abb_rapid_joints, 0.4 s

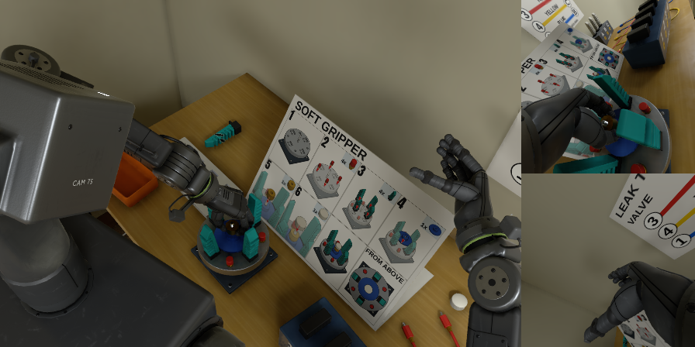R joints 9 54 3 117 107 -30 62, 516 -229 443, 18 97 17, 98 -15 -15, 81, tips 13 -10 103, 18 89 104, 3 90 105, -11 90 102, -24 88 86. L joints 82 45 -117 118 47 -32 34, 414 76 113, -2 2 -100, -50 87 3, 19, tips 11 -25 104, 20 -55 105, 5 -58 105, -8 -34 53, -17 -32 48. Torso joints 917. Base. Camera -19 -284 998, 52 35 -78, 56 -83 0
T_ROB_R: MoveAbsJ [8.6,54.1,2.8,116.6,107.2,-30.3,62.1], vmax, fine, tool0;
T_ROB_R: g_MoveTo 80.6;
T_ROB_R: Set_thumb [12.5,-10.4,103.3];
T_ROB_R: Set_index [17.8,89.0,104.3];
T_ROB_R: Set_middle [3.3,89.6,105.3];
T_ROB_R: Set_ring [-10.6,89.9,102.2];
T_ROB_R: Set_little [-23.6,87.9,85.8];
T_ROB_L: MoveAbsJ [81.6,45.3,-117.2,117.5,46.8,-31.8,33.6], vmax, fine, tool0;
T_ROB_L: g_MoveTo 18.9;
T_ROB_L: Set_thumb [11.3,-24.6,103.6];
T_ROB_L: Set_index [20.1,-54.7,104.9];
T_ROB_L: Set_middle [4.7,-57.6,105.1];
T_ROB_L: Set_ring [-8.0,-33.7,53.0];
T_ROB_L: Set_little [-17.3,-32.4,47.9];
Set_torso [917.1];
Set_base [0.0,0.0,0.0];

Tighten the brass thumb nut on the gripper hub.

T_ROB_R: MoveAbsJ [8.7,54.3,2.6,116.8,107.1,-30.0,62.3], vmax, fine, tool0;
T_ROB_L: MoveAbsJ [91.1,39.7,-127.2,107.5,105.9,-22.0,-39.3], vmax, fine, tool0;
T_ROB_L: g_MoveTo 3.9;
T_ROB_L: Set_thumb [15.1,-42.1,97.9];
T_ROB_L: Set_index [18.6,-45.8,102.0];
T_ROB_L: Set_middle [4.8,-46.3,101.1];
T_ROB_L: Set_ring [-8.0,-33.6,50.1];
T_ROB_L: Set_little [-17.0,-32.4,45.0];
Set_base [-0.1,-0.1,0.0];
